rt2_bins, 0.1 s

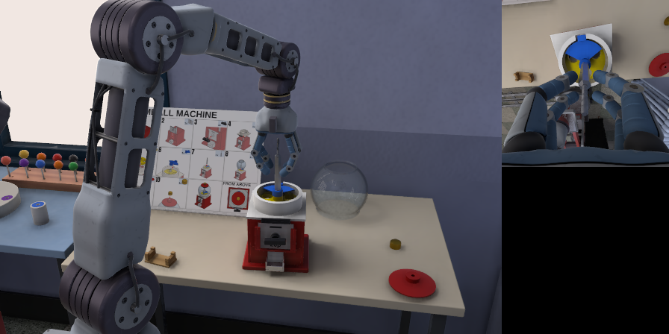R 744 -221 252, 0 0 -100, -5 -100 0, 22, tips 18 -19 147, 18 19 147, -18 19 147, -18 -18 146. Base. Camera -308 -373 728, 89 18 -41, 19 -98 -1

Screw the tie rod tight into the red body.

0 129 125 128 128 128 167 211 128 128 128 128 128 128 128 128 128 128 128 128 128 128 128
